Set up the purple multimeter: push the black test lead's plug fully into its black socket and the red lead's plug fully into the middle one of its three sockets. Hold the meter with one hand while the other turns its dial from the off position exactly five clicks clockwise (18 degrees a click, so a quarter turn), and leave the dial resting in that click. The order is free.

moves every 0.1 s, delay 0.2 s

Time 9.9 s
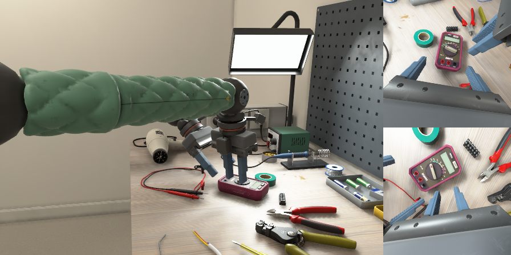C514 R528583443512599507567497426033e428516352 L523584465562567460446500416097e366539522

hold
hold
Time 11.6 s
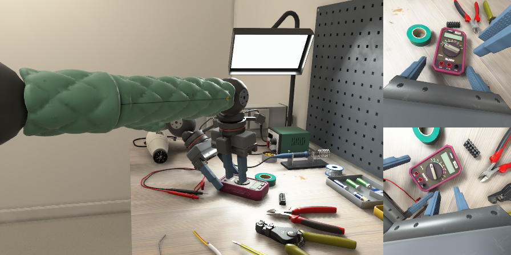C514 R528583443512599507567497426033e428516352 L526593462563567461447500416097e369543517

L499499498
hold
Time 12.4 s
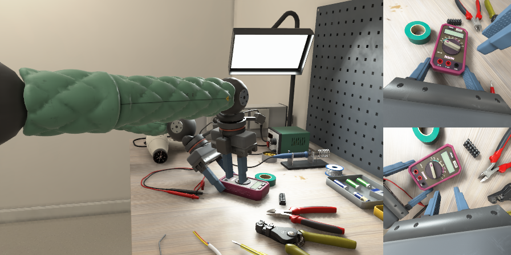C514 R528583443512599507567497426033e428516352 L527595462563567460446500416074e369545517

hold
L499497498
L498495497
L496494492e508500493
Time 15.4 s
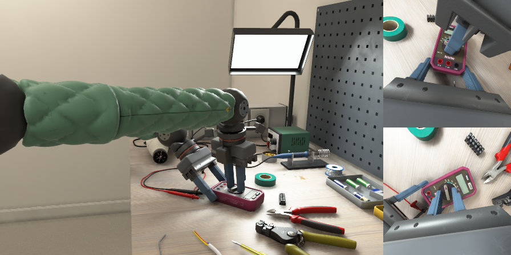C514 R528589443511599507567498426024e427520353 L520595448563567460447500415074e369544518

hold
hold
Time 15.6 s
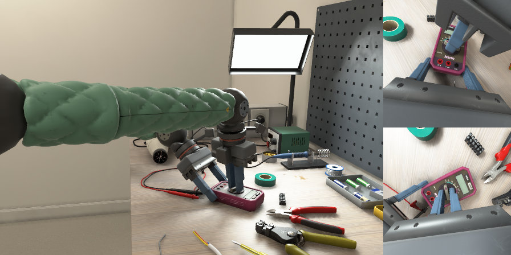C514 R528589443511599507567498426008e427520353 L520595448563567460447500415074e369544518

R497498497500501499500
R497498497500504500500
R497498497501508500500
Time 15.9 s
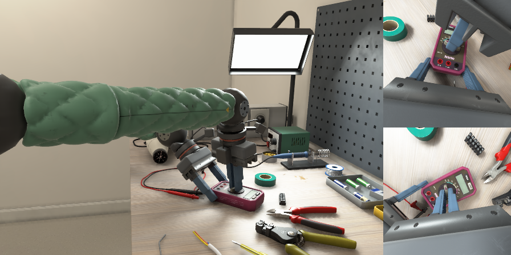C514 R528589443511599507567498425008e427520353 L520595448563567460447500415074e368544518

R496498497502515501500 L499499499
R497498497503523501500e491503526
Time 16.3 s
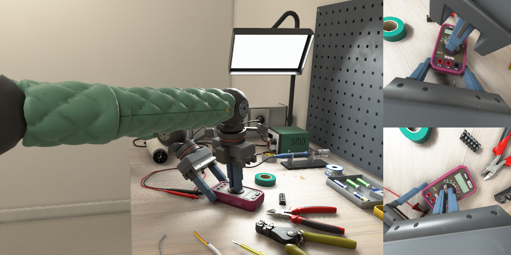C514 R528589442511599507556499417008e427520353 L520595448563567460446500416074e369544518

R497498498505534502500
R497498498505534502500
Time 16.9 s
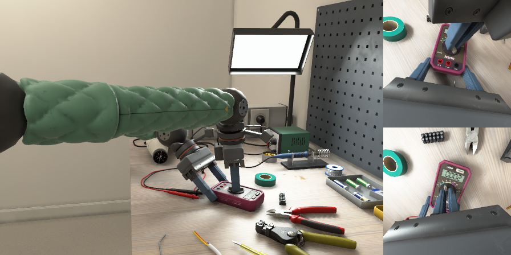C514 R528589442512599506487507401008e427520354 L520595448563567460446500416074e368544518

R497498498504530502500
R496498498504525502500
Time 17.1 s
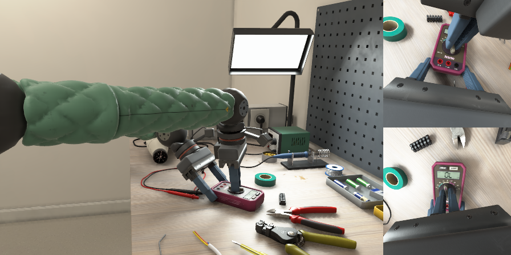C514 R528589442512599507462511408008e427519353 L520595448563567460446500416074e368544518

R496498498504519502500
R497498498503512501500
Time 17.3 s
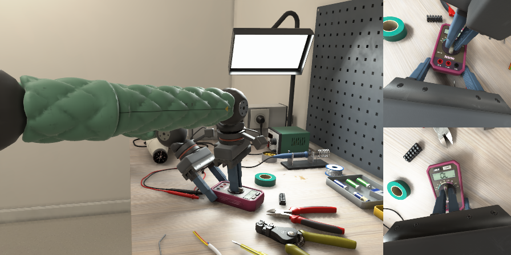C514 R528589442512599506442512420008e427519354 L520595448563567460446500416074e368544518

hold
hold
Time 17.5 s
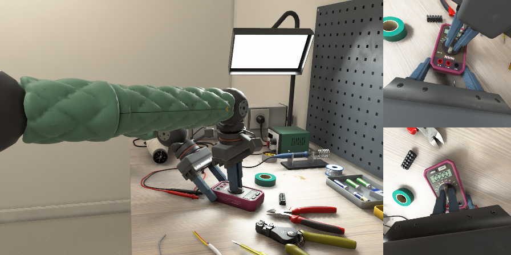C514 R528589442512599506430513430008e427519353 L520595448563567460446500416074e368544518

hold
R497498498501500500516
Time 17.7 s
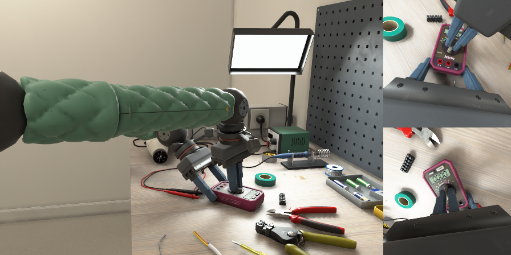C514 R528589442512599506426513434008e427519353 L520595448563567460447500415074e368544518

hold
hold
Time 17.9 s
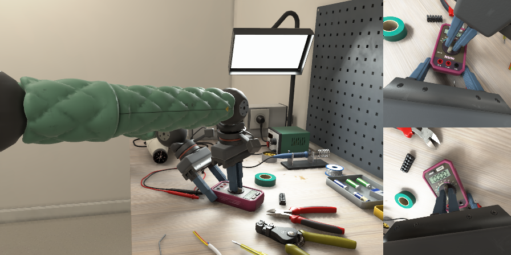C514 R528589442511599506426513434008e427519353 L520595448563567460447500415074e368544518

hold
R496498497
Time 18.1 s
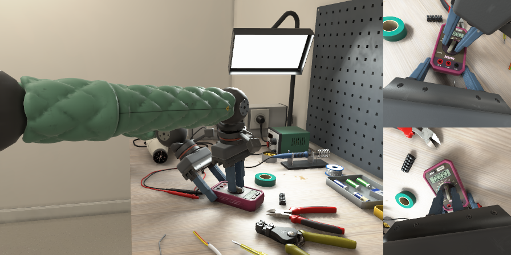C514 R529589443511599507426513434023e427519354 L520595448563567460447500415074e368544518

R496495497
R495489496
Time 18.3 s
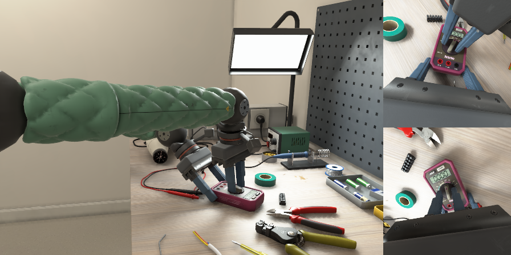C514 R529589443511599507426513434023e427519354 L520595448563567460447500415074e368544518

R494482494
R490477488500500500503
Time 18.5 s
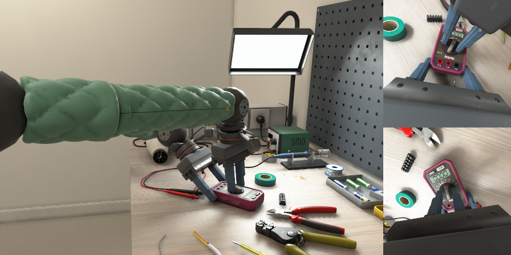C514 R528588442511599507426513434024e427519353 L520595448563567460447500415074e368544518

R485475482500500501500 L500497500
R480476475500500502505e509490469 L502496503e507501492
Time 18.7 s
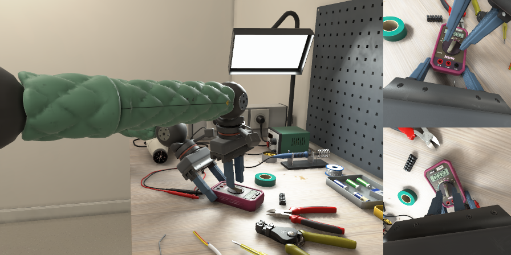C514 R527584441511599507426513434024e429517349 L520595448563567460447500415074e368544518

R474478469499500502500 L503494507
R470477465499500502500 L505493512
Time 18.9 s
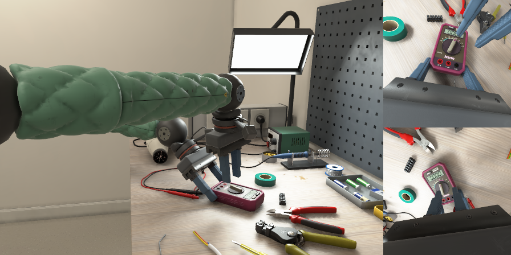C514 R524579437511599507426513434029e432514340 L520595448563567460447500415074e368544518

R468478464499500503500 L506495517
R469478464498500503504 L508496520
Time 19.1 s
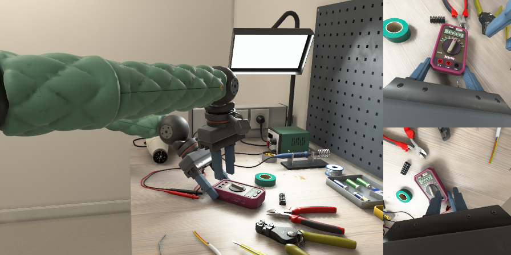C514 R518575430510599506426511434029e435510328 L522595450563567461447500415074e369543518

R470479465498500503500e501492466 L508498519e507506490
R470479464499500504500e500491466 L507500516
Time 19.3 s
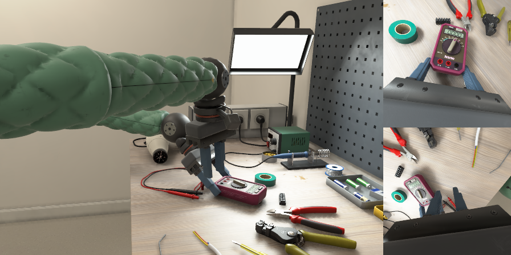C514 R511570422508600505426510434033e436508315 L523594455563567460447500415074e369543518

R469478464499500504500 L505500511
R469479464498500503505 L502500506
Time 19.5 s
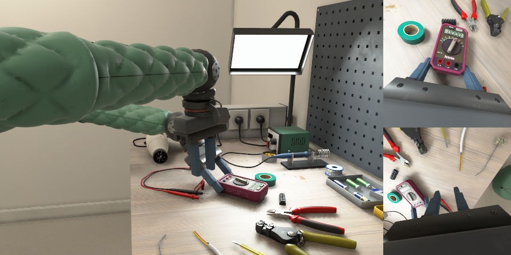C514 R505566414507600504426507434033e437505305 L525594459563567460447500416074e369543518

R469479464498500503500 L500500503
R471479465499500503500
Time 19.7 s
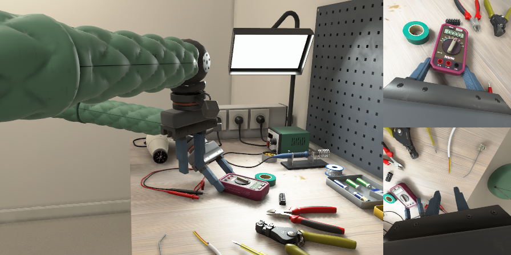C514 R498561407505600503425505434038e436502295 L527595461563567460447500415074e369543517

R474481469499500503500e495495474
R480486477e497496485
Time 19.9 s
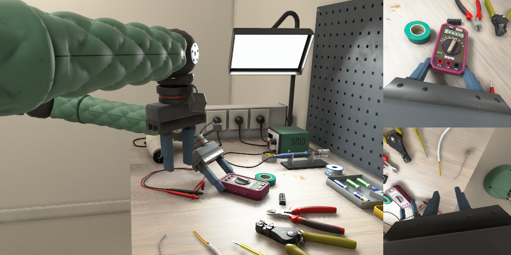C514 R492557399503600501425503433038e435500286 L527595462563567460447500416074e369544517

R486491484499500502500e498498492 L499499499
R492495491499500501503e500504499
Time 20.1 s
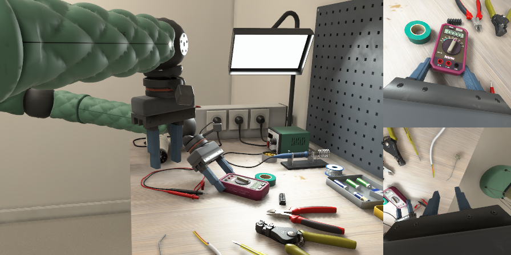C514 R487553393502600501425502434038e434498278 L527595462563567461447500415074e369544517

Re501506503
R499499499500500501500
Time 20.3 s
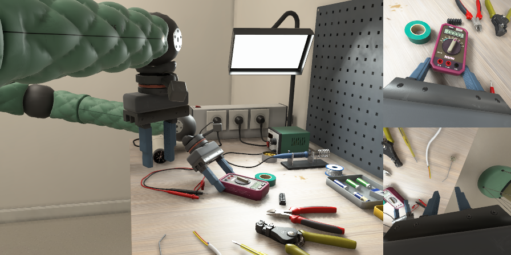C514 R485552390501600500425501433038e433496274 L527595462563567460447500415074e369544517

hold
R499498499
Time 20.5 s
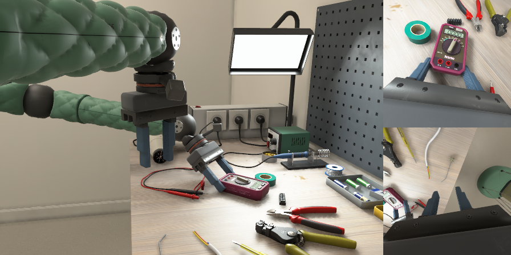C514 R484552390501600500425500433041e433497273 L527595462563567460447500415074e369544517

hold
hold
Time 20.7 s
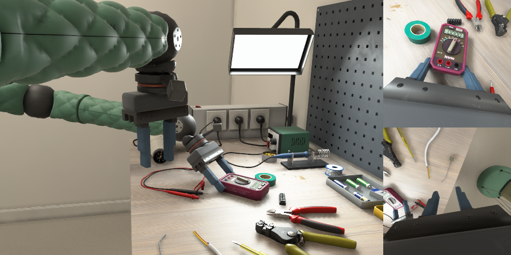C514 R484552390500600500425500433041e433497274 L527595462563567460447500415074e369544517

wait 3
R499497498
R498497498
hold
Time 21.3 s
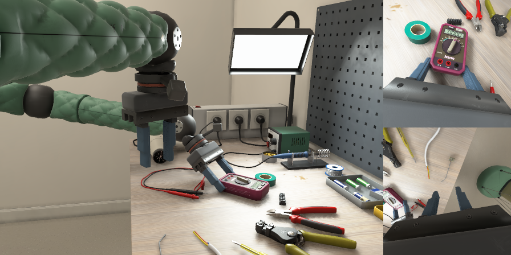C514 R484552390500600500425500433041e433497273 L527595462563567460447500415074e369544517

hold
hold
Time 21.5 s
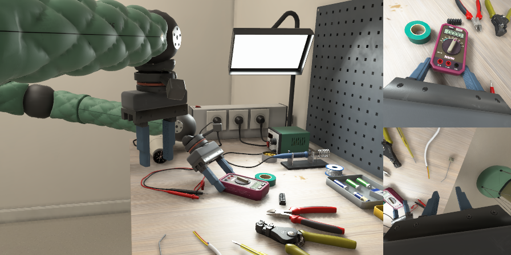C514 R484551390500600500425500433041e432496273 L527595462563567460447500415074e369544517

L500499499500500500522
hold
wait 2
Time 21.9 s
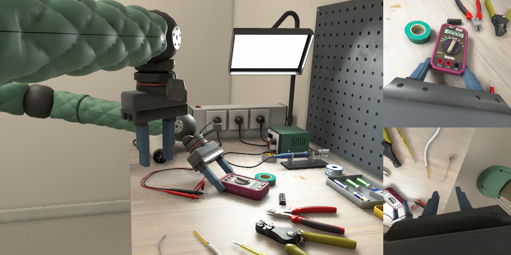C514 R484551390500600500425500433041e432497273 L527595462563567460447500415074e369544517

hold
hold
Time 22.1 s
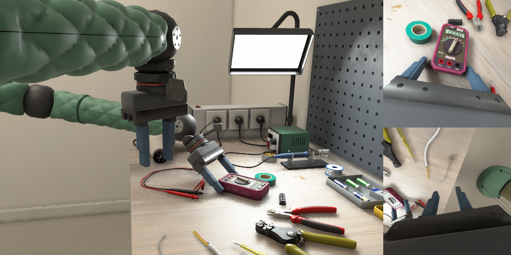C514 R484551390500600500425500433041e433497273 L527595463563567460447500415096e369544517

L498497498
L498494498
L497487499501500500500
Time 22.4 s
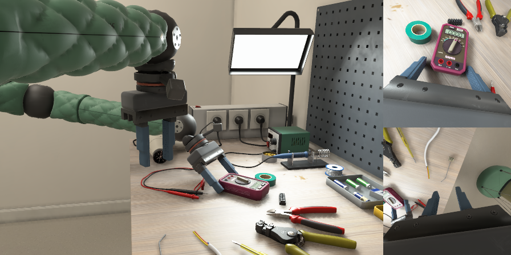C514 R484551390500600500425500433041e432497273 L527595462563567460447500415097e369544517

L495480501
L492477502504503501493
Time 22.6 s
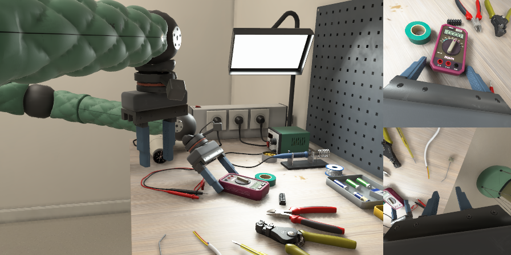C514 R484552389500600500425500433041e432497273 L527594462563567460447500415096e369544517

L490478501510507502500
L488483497517513503481e514480493
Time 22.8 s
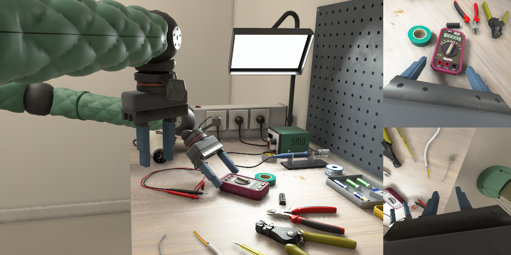C514 R484551390500600500425500433041e432496273 L525590463562568461446501416096e369542518

L486490495522519506500e518477488
L484493494526524508467
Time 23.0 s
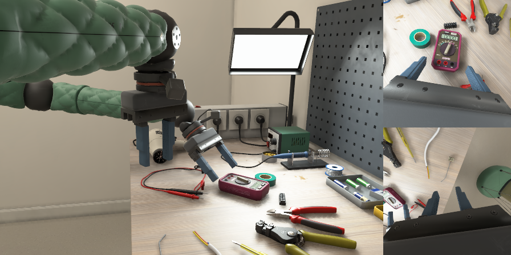C514 R484551390500600500425500433041e432496273 L523586463559572463440508420096e369538520

L483496494527527510500
L483496495526529511487
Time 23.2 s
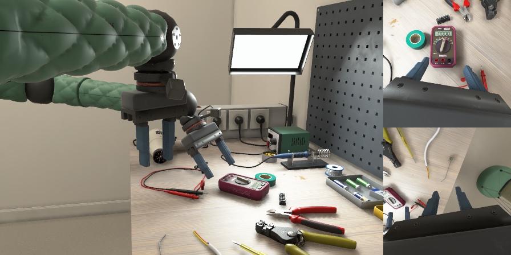C514 R484551390500600500425500433041e432496273 L520584462549581469428518433073e371532519

L482495495524531513500
R499498499 L482496495521532514488e529482469
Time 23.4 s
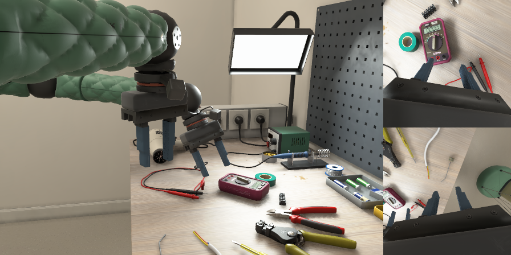C514 R484552390500600500425500433041e432496273 L517584461537590477414523454054e375527517

L483497495517530515500e527484468
L486499496513525513494
